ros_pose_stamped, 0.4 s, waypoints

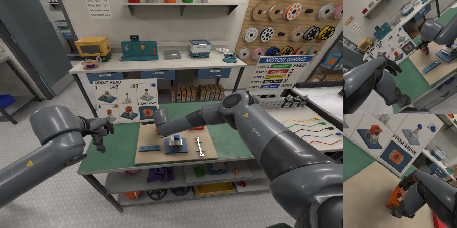R 700 -70 50, 0 1 -100, 99 -16 0, 50, tips 17 11 124, 26 77 125, 6 79 125, -13 40 67. L 491 159 263, 0 0 -100, -99 15 0, 69, tips 17 -4 123, 27 -89 125, 6 -89 125, -13 -40 67. Camera 132 -18 668, 73 -17 -66, -22 -98 0
right_pose: {position: {x: 0.7002, y: -0.0701, z: 0.0496}, orientation: {x: -0.762, y: -0.648, z: -0.003, w: 0.002}}
right_gripper: {position: 0.0500}
right_thumb: {thumb_x: 0.0167, thumb_y: 0.0113, thumb_z: 0.1237}
right_index: {index_x: 0.0262, index_y: 0.0765, index_z: 0.1253}
right_middle: {middle_x: 0.0056, middle_y: 0.0790, middle_z: 0.1246}
right_ring: {ring_x: -0.0131, ring_y: 0.0401, ring_z: 0.0667}
left_pose: {position: {x: 0.4908, y: 0.1587, z: 0.2632}, orientation: {x: -0.653, y: 0.758, z: 0.000, w: 0.000}}
left_gripper: {position: 0.0688}
left_thumb: {thumb_x: 0.0168, thumb_y: -0.0040, thumb_z: 0.1234}
left_index: {index_x: 0.0274, index_y: -0.0890, index_z: 0.1247}
left_middle: {middle_x: 0.0056, middle_y: -0.0894, middle_z: 0.1250}
left_ring: {ring_x: -0.0131, ring_y: -0.0403, ring_z: 0.0668}

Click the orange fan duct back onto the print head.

right_pose: {position: {x: 0.6957, y: -0.0725, z: 0.0682}, orientation: {x: -0.762, y: -0.648, z: -0.003, w: 0.002}}
right_gripper: {position: 0.0302}
right_thumb: {thumb_x: 0.0194, thumb_y: 0.0474, thumb_z: 0.1154}
right_index: {index_x: 0.0253, index_y: 0.0601, index_z: 0.1215}
right_middle: {middle_x: 0.0056, middle_y: 0.0610, middle_z: 0.1199}
right_ring: {ring_x: -0.0131, ring_y: 0.0402, ring_z: 0.0624}
left_pose: {position: {x: 0.4908, y: 0.1588, z: 0.2632}, orientation: {x: -0.653, y: 0.758, z: 0.000, w: 0.000}}
left_gripper: {position: 0.0689}
left_thumb: {thumb_x: 0.0169, thumb_y: -0.0040, thumb_z: 0.1234}
left_index: {index_x: 0.0275, index_y: -0.0893, index_z: 0.1247}
left_middle: {middle_x: 0.0056, middle_y: -0.0897, middle_z: 0.1250}
left_ring: {ring_x: -0.0131, ring_y: -0.0404, ring_z: 0.0667}
